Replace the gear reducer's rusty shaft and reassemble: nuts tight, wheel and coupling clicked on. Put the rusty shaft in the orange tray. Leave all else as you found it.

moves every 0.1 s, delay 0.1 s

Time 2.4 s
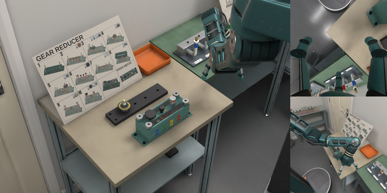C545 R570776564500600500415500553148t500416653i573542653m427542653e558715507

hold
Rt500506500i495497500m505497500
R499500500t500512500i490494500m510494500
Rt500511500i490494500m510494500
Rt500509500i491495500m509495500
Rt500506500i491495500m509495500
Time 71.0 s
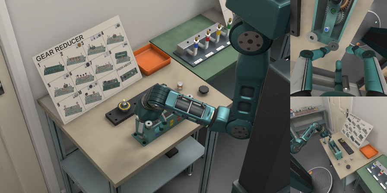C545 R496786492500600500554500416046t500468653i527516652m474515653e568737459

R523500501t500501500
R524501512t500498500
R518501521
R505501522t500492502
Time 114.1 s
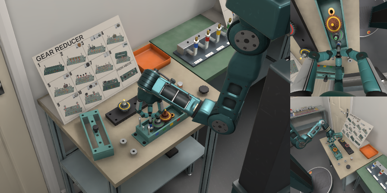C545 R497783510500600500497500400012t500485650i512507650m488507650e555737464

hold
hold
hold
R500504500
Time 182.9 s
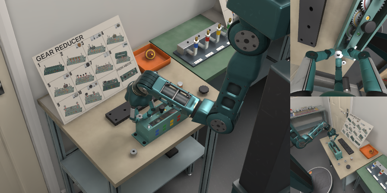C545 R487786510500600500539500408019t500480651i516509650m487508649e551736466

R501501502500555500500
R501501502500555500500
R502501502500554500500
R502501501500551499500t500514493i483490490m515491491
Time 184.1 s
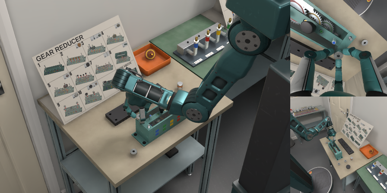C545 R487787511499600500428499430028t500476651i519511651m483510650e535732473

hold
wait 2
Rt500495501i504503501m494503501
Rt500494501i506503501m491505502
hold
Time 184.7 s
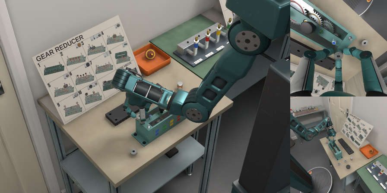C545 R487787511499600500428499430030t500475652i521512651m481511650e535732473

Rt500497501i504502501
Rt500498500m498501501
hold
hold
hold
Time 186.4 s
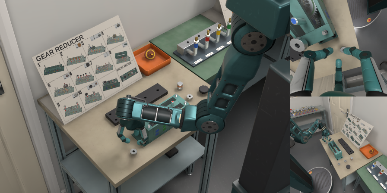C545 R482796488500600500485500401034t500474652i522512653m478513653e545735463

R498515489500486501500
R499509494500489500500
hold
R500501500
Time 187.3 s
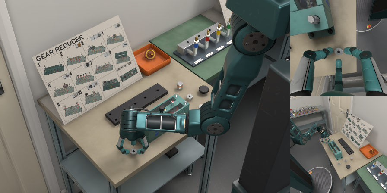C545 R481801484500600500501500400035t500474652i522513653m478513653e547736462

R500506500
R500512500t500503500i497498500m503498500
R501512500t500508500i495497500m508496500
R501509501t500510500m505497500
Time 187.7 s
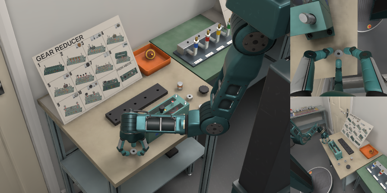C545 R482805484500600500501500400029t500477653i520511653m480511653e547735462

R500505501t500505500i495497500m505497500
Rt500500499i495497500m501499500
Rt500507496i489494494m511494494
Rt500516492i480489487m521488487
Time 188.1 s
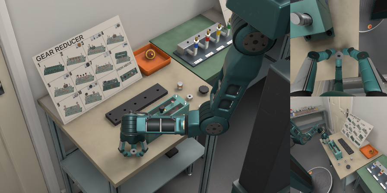C545 R482806485500600500501500400022t500481652i516509653m483510653e546735462

R500501500t500519491i478487485m524486485
Rt500515493i482490489m519489489
R500499500500499500500
R501493500500495500500
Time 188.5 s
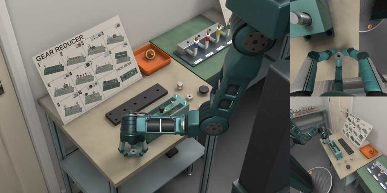C545 R482806485500600500501500400019t500483652i516509652m484509652e547735462

R502486501500491500500
R504477504500487500500
R506470507500484500500
R509467511500483500500
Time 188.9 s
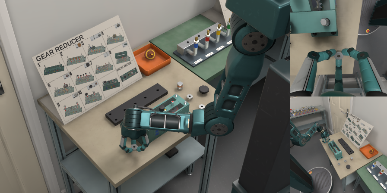C545 R483797486500600500520500402019t500483652i516509652m484509652e552736462

R512468514500483500500
R516470516500483500500t500516492i480488488m521487487
R518474518500483500500t500515493i481489489m520488488
R517484518500483500500t500517491i479488486m522487486
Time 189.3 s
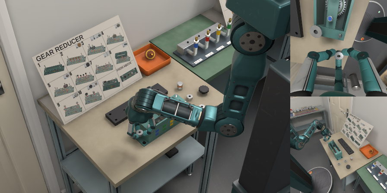C545 R490784493499600500544500410019t500483652i516509652m484509652e561737461

R515493517501483500500t500519490i476486485m525485484
R513498514501483500500t500520489i475486483m526485482
R510500511500483500500m526485483
R506502508500486500500
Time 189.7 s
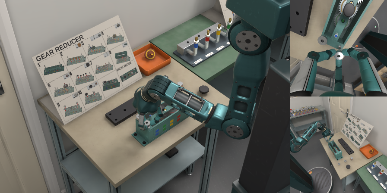C545 R495782499499600500564500423019t500483652i516509652m484509652e565737460

R504503505501489500500
R502503502501494500500t500518491i478487486m523486485
R501501500500498500500t500514493i483490490m518489489
Rm518489490
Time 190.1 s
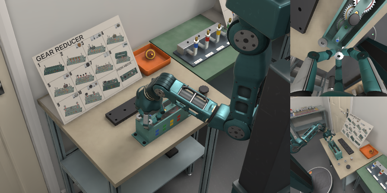C545 R496783501499600500574501432019t500483652i516509652m484509652e567737458

Rm518488489
Rm518488489
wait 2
R499500500
R499501500
R499504500
R499507500
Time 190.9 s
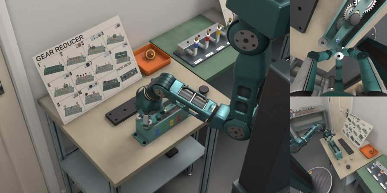C545 R496784501499600500574501432019t500483652i516509652m484509652e567737458

R500507500
R500505500500504500500
R500503500500522500500
R500502499499541499500t500516492i479488487m521487487
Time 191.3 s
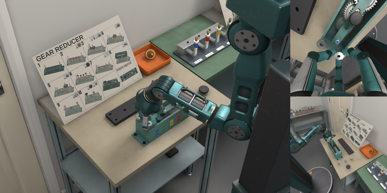C545 R496786501499600500563501423019t500483652i516509652m484509652e566737459

R500502499499550499500t500518491i477487485m523485485
R500502499500551500500t500520489i475486483m525484483
R500501499501535500500m525484483
Rm525484483
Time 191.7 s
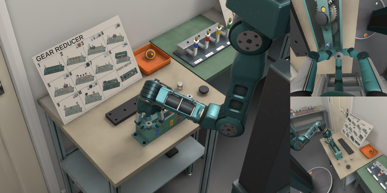C545 R496786501499600500506500400019t500483652i516509652m485509652e560737462

R499501500500503499500m525484483
Rm525484483
Rt500516492i480488488m520487487
Rt500506497i492495496m508495496
Rt500499500i501500500m499500500
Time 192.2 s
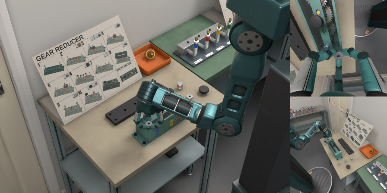C545 R496786501500600501500501400022t500481652i517510652m483510652e558737462

Rt500499500
Rt500498500i501501500m499501500
Rt500498500i501501500m498501500
R500501500t500497500i502501500m497502500
hold
Rm499501500
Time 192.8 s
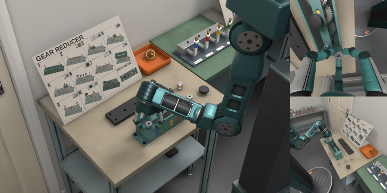C545 R496786501500600500500500400027t500478652i519511652m481511652e558737462

Rt500499500m499501500
R500500500500498500500t500499500i501501500
R500500499499482500500t500499500
R500500499499466500500t500497500i503502500m498501500
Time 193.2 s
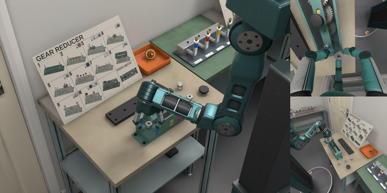C545 R496786501500600500505500400030t500477652i520512652m480512652e558737462

R501500500500470500500t500492500i507504500m493504500
R502500500501484501500
R502500498501490501500
R502500497500489500500
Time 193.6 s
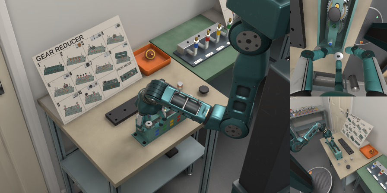C545 R496786500500600500543500410045t500469652i527515652m473515652e565737460

R501500498500490500500
R501501499500492500500
hold
R500500500
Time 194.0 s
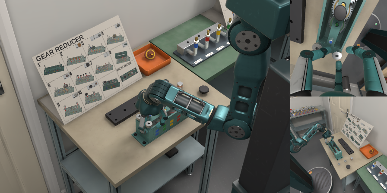C545 R497786500500600500553500415046t500469652i527516652m473516652e566737459

hold
hold
hold
R503499495
R507498491
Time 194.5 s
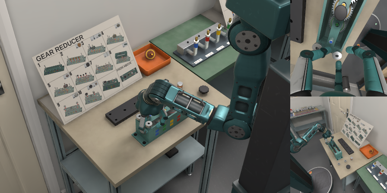C545 R497786499500600500553500415046t500469652i527516652m473516652e567737459

R512499494
R516500497t500502500
R517501493
R514501486t500507499
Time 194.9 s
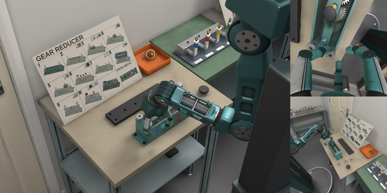C545 R503786497500600501553501415050t500462654i527516652m473516652e573736457

R504501480499499500500t500509498
R493500479t500511498
R481500485t500509498
R475501495
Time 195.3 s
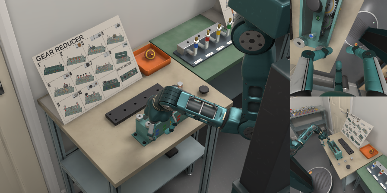C545 R502786490500600500553500415042t500475651i527516652m473516652e574736458

R479501507t500498501
R489501516t500495501
R501500518t500493502
R510500517t500491502
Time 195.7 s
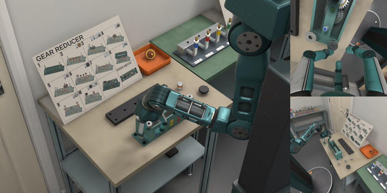C545 R496786494499600499554500416043t500473651i527516652m473516652e568737459

R517500512t500493502
R521501505
R519501495
R514501486t500505499
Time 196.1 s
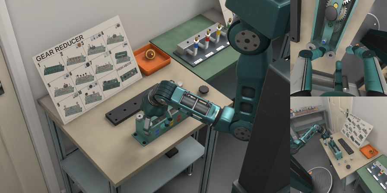C545 R502786497499600500554500416051t500462654i527516652m473516652e573736457

R505501480t500508498
R494501478t500511497
R481501483t500512497
R471500490t500509498
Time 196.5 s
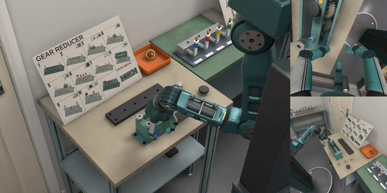C545 R503786491500600500552500415043t500474651i527516652m473516652e574736458

R475500504
R486501515t500496502
R500501519t500495502
R511500517t500494502
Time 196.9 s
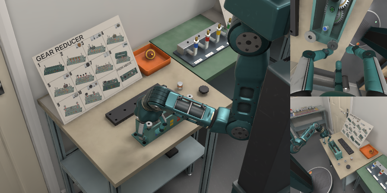C545 R495786493500600500554500416042t500475651i527516652m473516652e569737459

R519500511t500495501
R523501504
R520501494
R513501485t500506499
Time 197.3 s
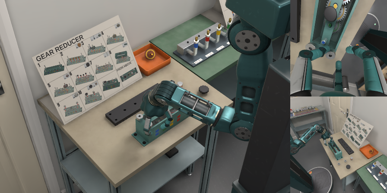C545 R502786498499600500554500416050t500464654i527516652m473516652e571736457

R503501480t500507498
R493501478t500509498
R481500483t500509498
R473500493t500503500
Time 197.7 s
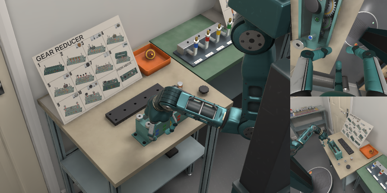C545 R504786491500600500553500415044t500473651i527516652m473516652e576736457

R478501506t500498501
R488501516t500495502
R501500519t500494502
R510500517t500493502
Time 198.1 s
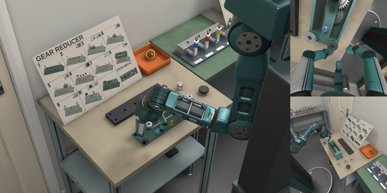C545 R495787494499600499554500416044t500473652i527516652m473516652e568737459

R519501511t500494501
R522501504
R520501494
R514501486t500505499
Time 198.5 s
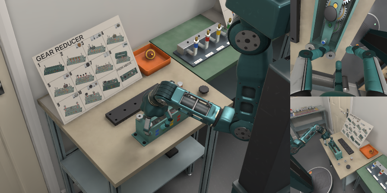C545 R502787498500600500554500416050t500463654i527516652m473516652e571736457

R503500480t500507498
R493501478t500510498
R481500483t500510498
R472499492t500504499
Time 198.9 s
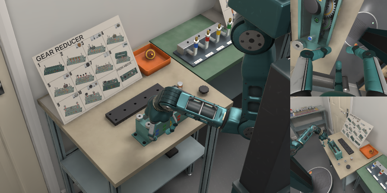C545 R503787491500600500553500415042t500475651i527516652m473516652e574736458

R477501505t500498501
R487501515t500495502
R500501519t500493502
R509500518t500492502
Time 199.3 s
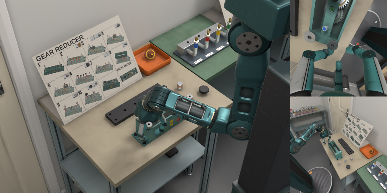C545 R495787494499600500554500416043t500474651i527516652m473516652e568737459

R509500515t500493502
R503499511
R499498506
R498499502t500501499
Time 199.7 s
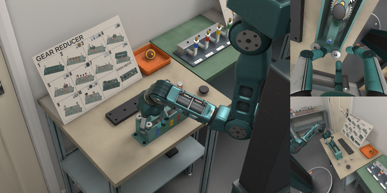C545 R497786499500600500554500416048t500467653i527516652m473516652e567737459

Rt500502499
hold
Rt500501500
hold
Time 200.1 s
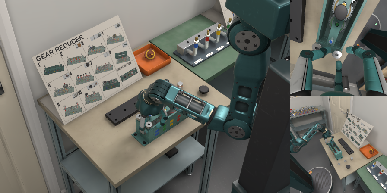C545 R497786499500600500554500416046t500468652i527516652m473516652e567737459

hold
hold
hold
hold
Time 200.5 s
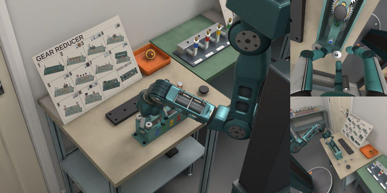C545 R497786499500600500554500416046t500469652i527516652m473516652e567737459

R499500500500496500500t500505500i496498500m504498500
R499500501500491500500
R498500503500488500500t500505500i496498500m504498500
R498500503500486501500t500501500i499499500m501499500
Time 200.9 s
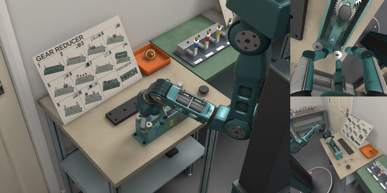C545 R496786500500600500563500422038t500474652i524514652m476514652e567737459

R498501502500486501500t500505498i493496497m507496497
R500502501500489500500t500501500i499499500m501499500
R500501501500494500500t500505499i495497498m506497498
R500500500t500511496i487492494m513492494
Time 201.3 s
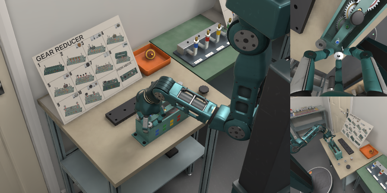C545 R496787501500600500574500433031t500476652i520512651m479512651e567737458

Rt500501500i498499500m502499500
Rt500505499i493496498m506496498
Rt500511495i486492493m513492493
R500500500500504500500i485491491m515492492
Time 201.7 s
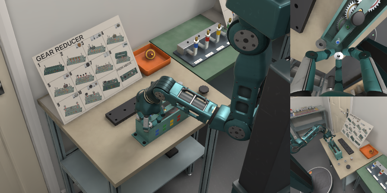C545 R496787501499600500575500434021t500481651i517510650m484509650e567737458

R500500500500521500500i486492492m513493493
R500500499500539499500
R500500499500548499500t500511495i485491492m515492492
R500500500500550500500t500514493i483490490m517490490
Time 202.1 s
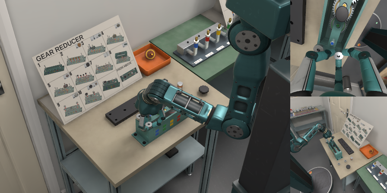C545 R496787501500600500534500406020t500481651i516509650m485509650e563737461

R500500500500550500500t500516492i480488488m519489488
R500500500500549500500
R500500500500549499500
R500500500499546499500t500512494i485491491m515491491
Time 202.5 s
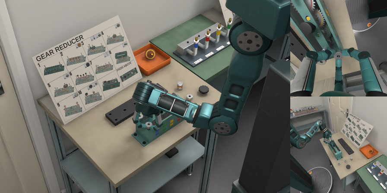C545 R496787501499600500461500408020t500481650i516509650m485509650e552736464

R500499500499529500500t500504498i495497497m505497497
Rt500499500i501500500m499500500
R500500499500501499500t500499500
Rt500498500i501501500m499501500
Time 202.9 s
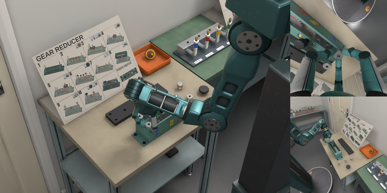C545 R496787501500600500438500421023t500480651i517510650m483510650e548736466

Rt500498500i501501500m499501500
R500500500t500498500i502501500m498501500
hold
R500500500500496500500t500498500i502501500m498501500
R500500500500479501500t500497501i503502501m497502501
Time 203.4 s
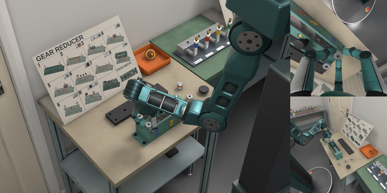C545 R496787501500600500439500421028t500477651i519511650m481511650e548736466

R500500500500461501500t500496501i504502502m496502502
R501500500500453500500t500497501
R501499500501451500500t500501501i500500501m500500501
R500500501500450501500t500506502i494497501m506497501
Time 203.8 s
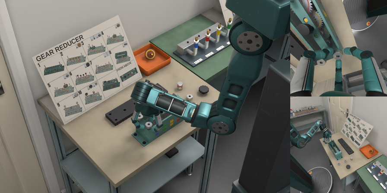C545 R496787500500600500493500400035t500475651i523513652m478513652e558737462

R499501501500450501500t500503500i498499500m502499500
R500500501500451501500t500506498i491495497m509495497
R500500500500458501500t500503500i498499500m502499500
R500500500501493501500t500504501i497498501m503498501
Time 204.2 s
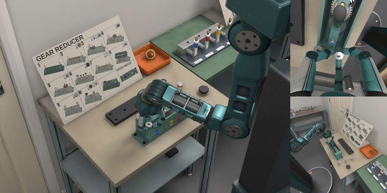C545 R496787501500600499562499421023t500480652i517510651m483510651e566737459

R500500500500529500500t500504498i494497497m504497498
R500501499500546500500t500512494i484491491m516491491
R500501500500550500500t500519489i476486484m523487484
R500499500500550500500t500519489i477487484
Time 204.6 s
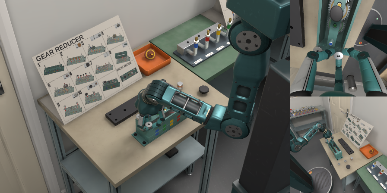C545 R496787500500600500525500403020t500481652i516509651m485509651e561737461

R500499500500549500500i477487485
R500499500500549500500t500516492i480489488m519489488
R500498500500546499500t500510496i488493494m512493494
R500498500500529499500t500503499i496497498m504498498
